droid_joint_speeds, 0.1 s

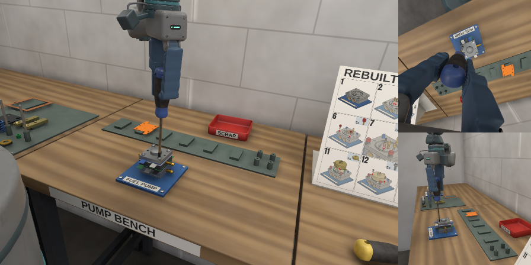R joints 24 14 126 1 41 14, 406 -167 215, 1 1 -100, 63 77 1, 31. Torso joints 291. Base. Camera -52 -417 372, 85 30 -43, 36 -93 7

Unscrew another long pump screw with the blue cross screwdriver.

[-0.01, -0.03, 0.05, 0.03, 0.00, -2.13, 1.00, 0.000, 0.000, 0.000, 0.00]
